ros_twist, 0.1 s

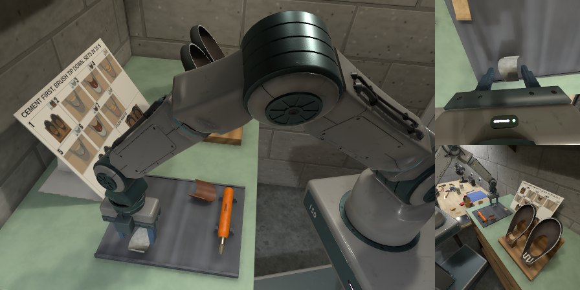R 583 -91 44, -1 -1 -100, -94 35 1, 60. Camera 501 311 665, -17 -73 -66, -98 19 4

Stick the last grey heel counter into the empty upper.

twist: {linear: {x: -0.003, y: 0.010, z: -0.056}, angular: {x: 0.00, y: 0.00, z: 0.00}}
gripper: {position: 0.060}
